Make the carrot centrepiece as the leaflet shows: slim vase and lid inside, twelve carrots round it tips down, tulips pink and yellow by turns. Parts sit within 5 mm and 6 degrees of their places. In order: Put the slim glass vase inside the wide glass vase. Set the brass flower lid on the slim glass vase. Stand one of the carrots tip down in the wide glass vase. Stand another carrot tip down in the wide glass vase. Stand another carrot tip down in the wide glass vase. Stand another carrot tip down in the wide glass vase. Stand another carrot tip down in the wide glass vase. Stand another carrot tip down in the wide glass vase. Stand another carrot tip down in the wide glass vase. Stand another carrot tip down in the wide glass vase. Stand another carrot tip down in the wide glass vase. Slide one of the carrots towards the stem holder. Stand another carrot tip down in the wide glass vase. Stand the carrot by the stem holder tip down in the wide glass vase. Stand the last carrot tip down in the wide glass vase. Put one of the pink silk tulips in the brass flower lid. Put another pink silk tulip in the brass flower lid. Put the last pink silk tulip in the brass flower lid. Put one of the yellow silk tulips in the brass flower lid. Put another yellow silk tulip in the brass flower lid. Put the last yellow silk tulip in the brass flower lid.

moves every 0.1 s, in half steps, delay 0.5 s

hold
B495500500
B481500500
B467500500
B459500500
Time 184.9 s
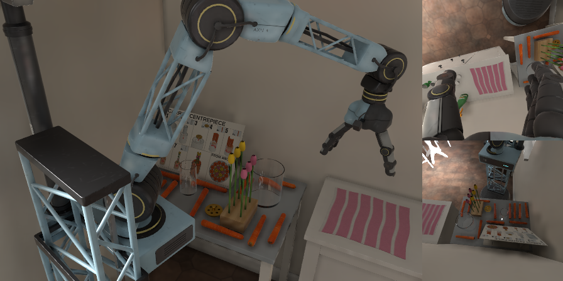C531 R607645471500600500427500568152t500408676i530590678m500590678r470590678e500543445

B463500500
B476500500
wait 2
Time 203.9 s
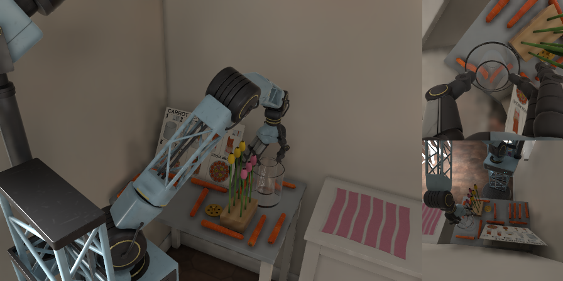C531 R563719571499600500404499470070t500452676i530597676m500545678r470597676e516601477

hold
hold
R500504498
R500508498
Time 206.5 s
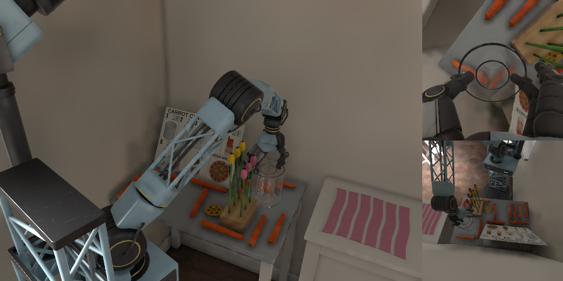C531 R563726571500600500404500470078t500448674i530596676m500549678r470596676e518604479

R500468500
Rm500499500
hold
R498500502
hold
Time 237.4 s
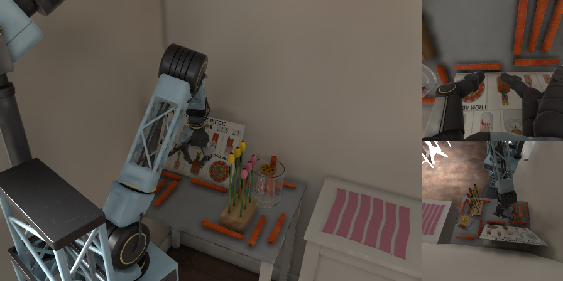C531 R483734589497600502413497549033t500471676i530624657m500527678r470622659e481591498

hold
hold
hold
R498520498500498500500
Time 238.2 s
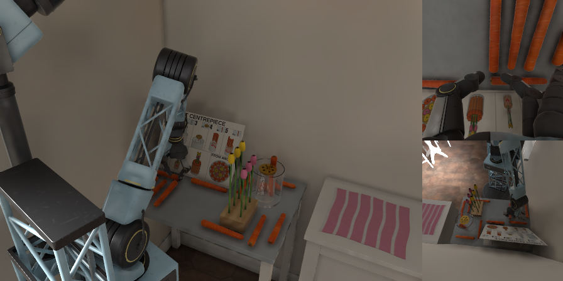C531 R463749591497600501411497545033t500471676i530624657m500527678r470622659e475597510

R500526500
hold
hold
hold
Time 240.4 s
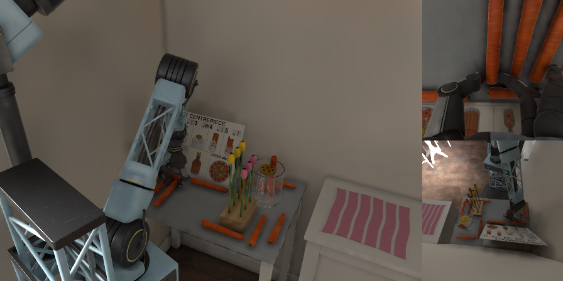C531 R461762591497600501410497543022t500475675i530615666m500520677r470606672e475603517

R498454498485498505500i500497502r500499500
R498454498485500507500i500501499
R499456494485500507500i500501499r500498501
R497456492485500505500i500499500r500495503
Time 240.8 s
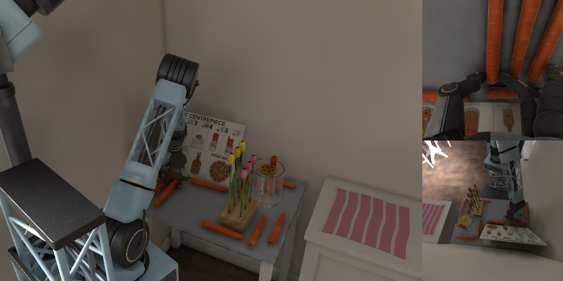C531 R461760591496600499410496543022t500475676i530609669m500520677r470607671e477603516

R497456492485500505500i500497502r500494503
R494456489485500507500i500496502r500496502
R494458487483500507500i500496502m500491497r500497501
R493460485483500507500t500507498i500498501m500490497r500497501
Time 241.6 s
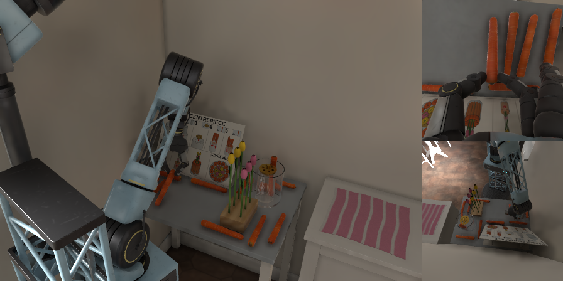C531 R460742588489597480410499543021t500476676i530604673m500519678r470601674e479601513

R496406490534500484500t500507498i500497501r500498500e494422395
R500398490539500481500e492422384
R505400493539498481500e488430382
R523404494536494484500e483440389
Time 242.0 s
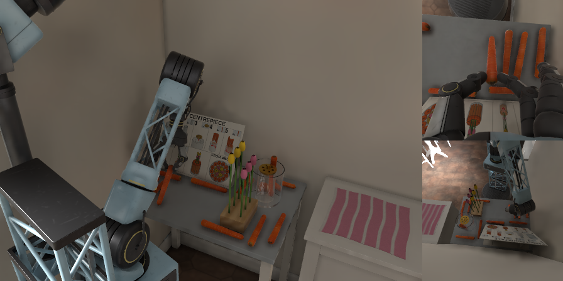C531 R458731584486595471410500543019t500476676i530599675m500519678r470596676e478597509

R550404493529490489500e478450398
R578412492517484493500e478462419
R596422493508480497500e494480442
R607430496502478500500
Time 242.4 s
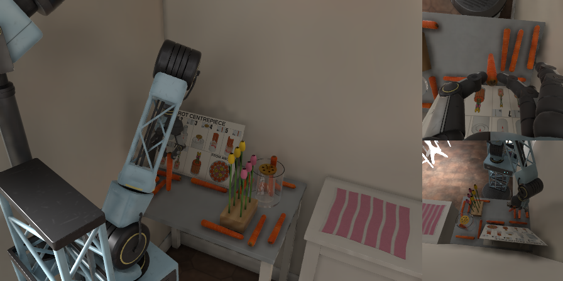C531 R458715583496600491410500543018t500477675i530596676m500519678r470594676e477585492

R611432497498478500500
R613432496498478500500
R609432497500478500500
R613434495500480500500
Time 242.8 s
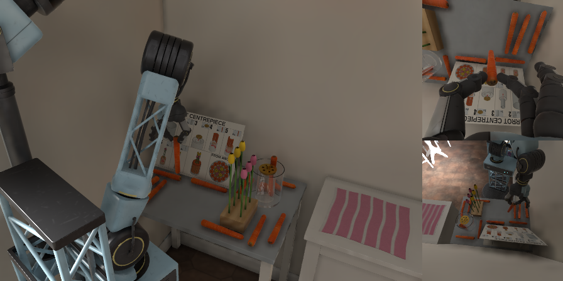C531 R470693582505599513406500534018t500477675i530595676m500519678r470594676e473574468

R613440495500480498500
R617450496500478498500e539516501
R621460497500476498500e540520509
R625474496500478500500e549526514
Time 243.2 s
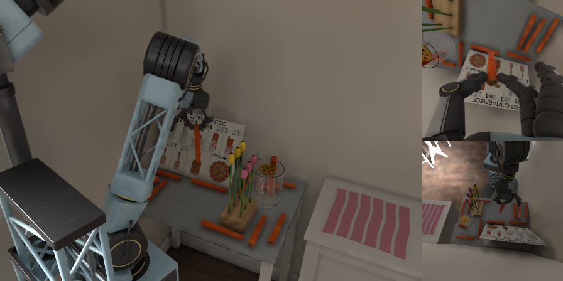C531 R490680582502599514402499520018t500477675i530595676m500519678r470594676e478574463

R629488496500478500500e550530520
R629500496500478498500e557536523
R627510496500478498500
R627516494500478498500
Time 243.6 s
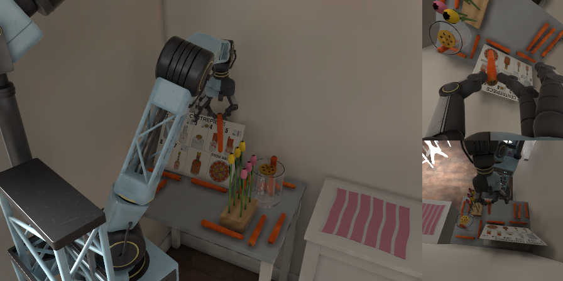C531 R514668581500599514400499504018t500477675i530595676m500519678r470594676e486576461

R631516493500480498500
R625514496500480498500
R617516498500480498500
R597514497502484498500
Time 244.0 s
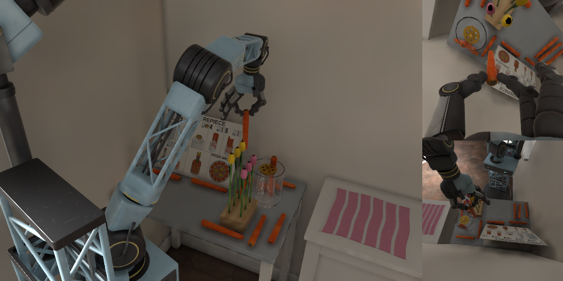C531 R543664580497599514401499485018t500477675i530595676m500519678r470594676e501586466

R566508497502490498500e544546510
R536502498500494498500e527530503
R516502499e511512502
Re498500502
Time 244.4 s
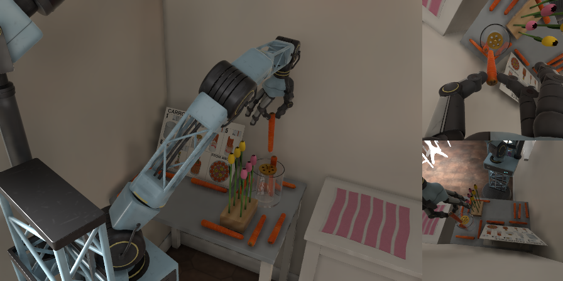C531 R567667579495599513404499471018t500477675i530595676m500519678r470594676e513596469

hold
hold
hold
R498498500502500500500e489490504
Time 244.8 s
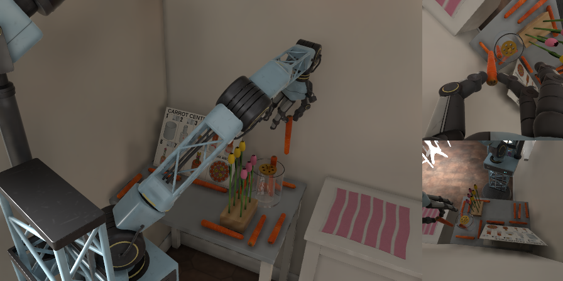C531 R583669578494599512407499462018t500477675i530595676m500519678r470594676e523606473

Re483486507
Re482488511
R496498499
R484496493503500506500e488484490
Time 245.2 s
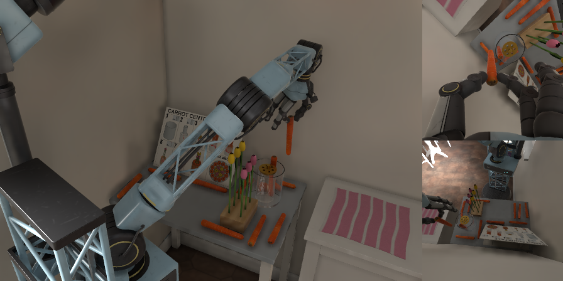C531 R583669578494599512407499462018t500477675i530595676m500519678r470594676e523606473

R473492484506500509500e489476473
R469490483508500509500e483472473
R471492487508500509500e480474481
Re486484492
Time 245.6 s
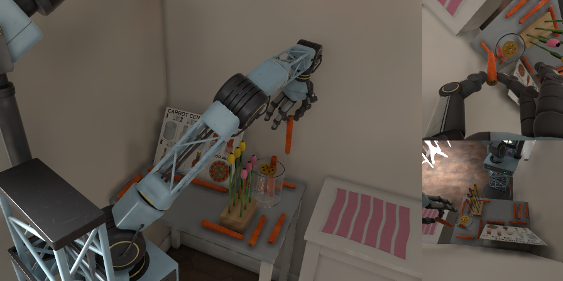C531 R583669578495599513407500462018t500477675i530595676m500519678r470594676e520604475

R495498497
hold
hold
hold
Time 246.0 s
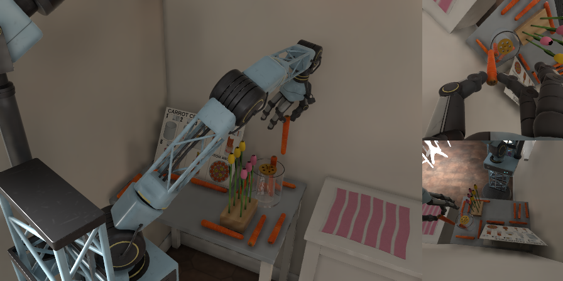C531 R578668576490598516407497462018t500477675i530595676m500519678r470594676e518600471

hold
Rt500509497m500486495r500501500
Rt500510497m500485495
hold
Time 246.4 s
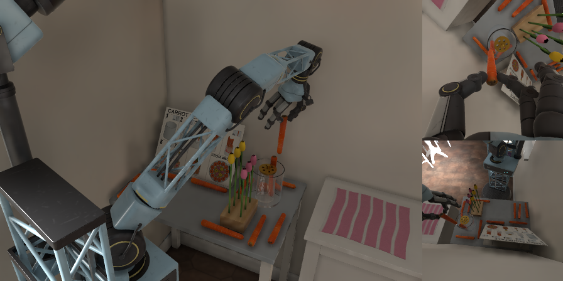C531 R576668576488598518408495462018t500477675i530595676m500519678r470594676e516598470

hold
R502508489498500500500
R503518483
R504526487
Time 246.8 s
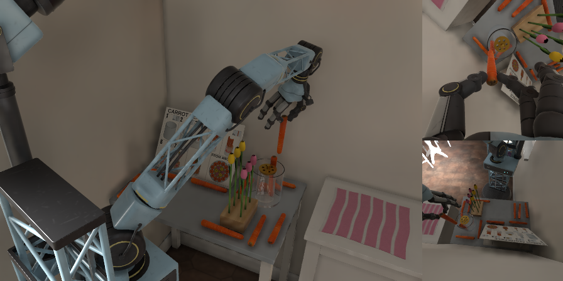C531 R576668575488598518408495462018t500477675i530595676m500519678r470594676e516598470

R501530496e496498503
R500538500
R498546500
R500558498500500498500
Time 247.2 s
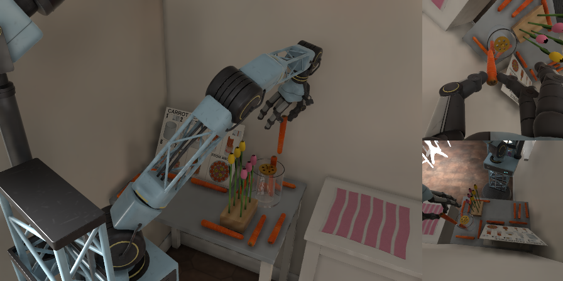C531 R576668575488598518408495462018t500478675i530595676m500518678r470595676e516598470

R500568500
R498580500
R500590500
R500594500
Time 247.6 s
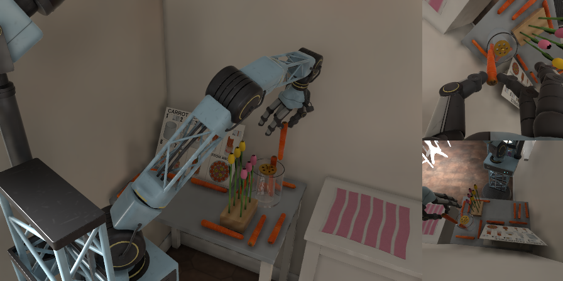C531 R577675573487598517408495462018t500478675i530595676m500518678r470595676e516597469

R500594500
R500588500500500500500
R500580500
R500558500
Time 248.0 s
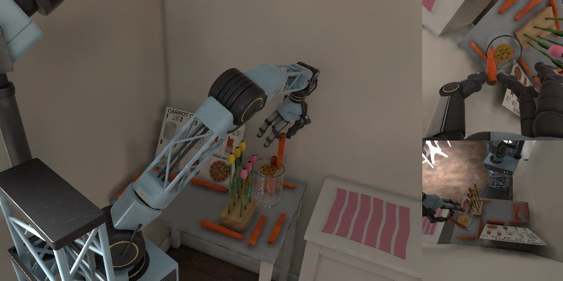C531 R577689573488598517408495462018t500478675i530595676m500518678r470595676e518600469

R498538498
R500522498
R500514500
R500508500
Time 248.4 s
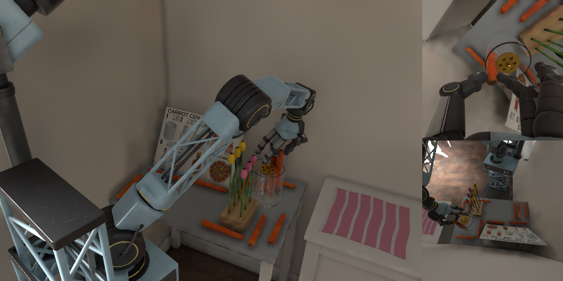C531 R577709573488598517408495462018t500478675i530595676m500518678r470595676e523605471

hold
hold
hold
Rt500505498m500492497
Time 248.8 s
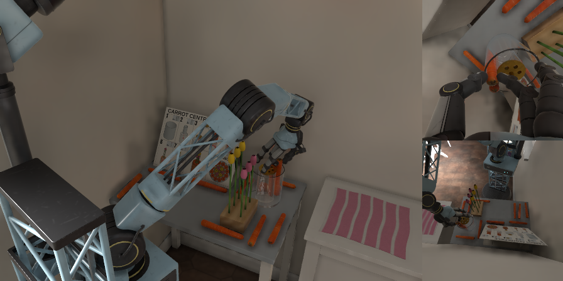C531 R577719573488598517408495462018t500478675i530595676m500518678r470595676e525608472

Rt500501500m500499500
Rt500499500m500501500
Rt500499500
Rt500499500m500501500
Rt500498500
Rt500494500i500502499m500505500r500502499
Rt500494500i500515492m500507500r500515492
Ri500520489m500506500r500520489
Rt500499500i500520488r500520488
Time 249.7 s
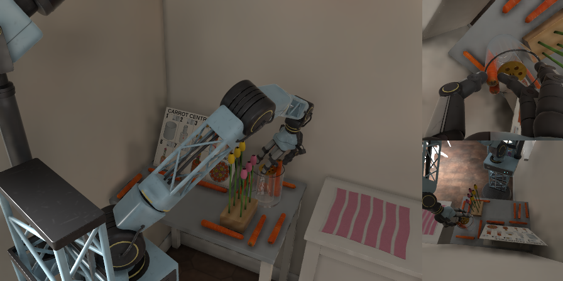C531 R577720573488598517408495462021t500477676i530595676m500520678r470595676e526608472

Ri500515489r500515489
Rr500510492
Ri500505495r500507494
Ri500505496
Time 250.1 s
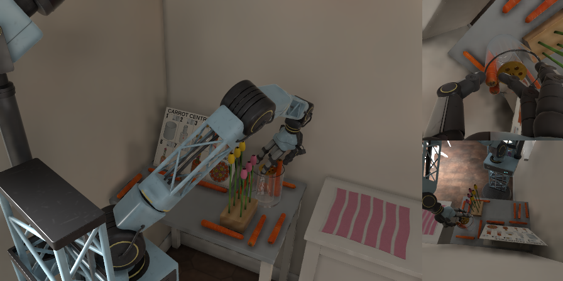C531 R577720573488598517408495462031t500471676i530603672m500525678r470603672e526608472

hold
R500498500r500501499
Ri500505496
hold
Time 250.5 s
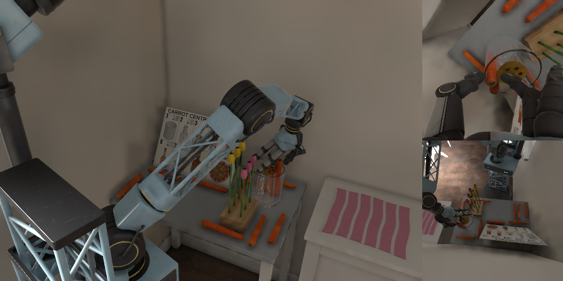C531 R577720573488598517408495462033t500471676i530620662m500527678r470620661e526608472

R500498500i500502498
R500496500
R500484500
R500462500
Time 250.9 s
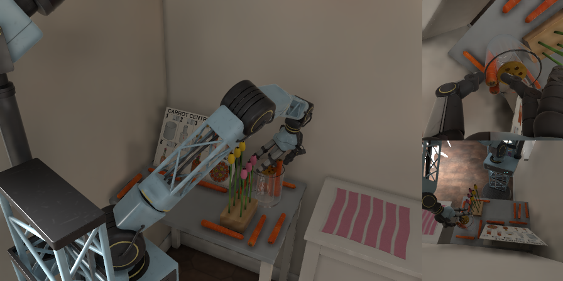C531 R577720573488598517408495462033t500471676i530622659m500527678r470624657e525608472

R505448493500510500500
R515450483498530500500
R531466468498554500500
R543484456496578499500
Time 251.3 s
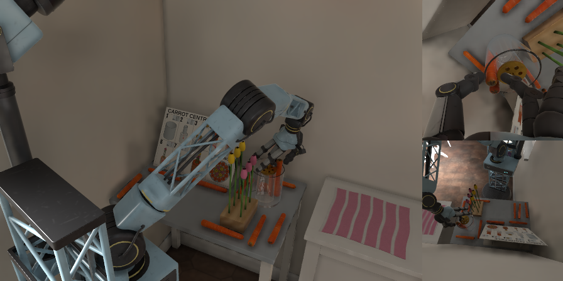C531 R577719573488598517408495462033t500471676i530625657m500527678r470624657e525608472

R537494445496594499500
R518498442494596501500
R498498441494594501500
R480500443494592503500
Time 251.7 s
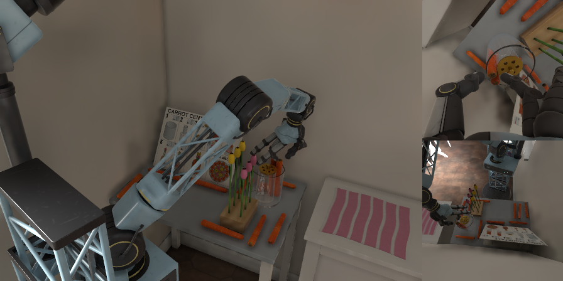C531 R578710572490598517404495471033t500471676i530625657m500527678r470624657e522604470

R466500443496590503500
R462498444496588503500
R458498444494586503500
R456500445495586505500
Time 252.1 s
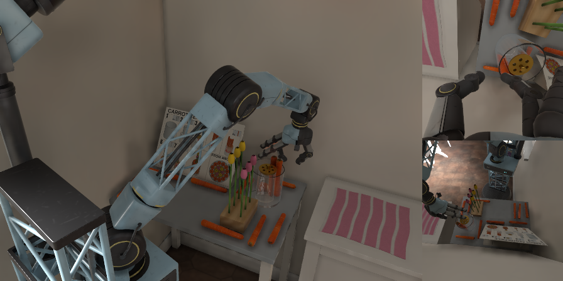C531 R585708561501598517406495533033t500471676i530625657m500527678r470625657e514596469

R454500445497586505500
R456498445497586505500
R456498445497586507500
R455500443499588506500
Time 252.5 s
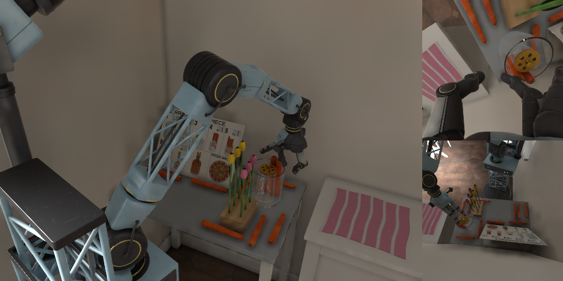C531 R580708549508599512447495584033t500471676i530625657m500527678r470625657e500586470

R453500441499592506500
R453498439501592504500
R453500439503594504500
R452500435503596506500
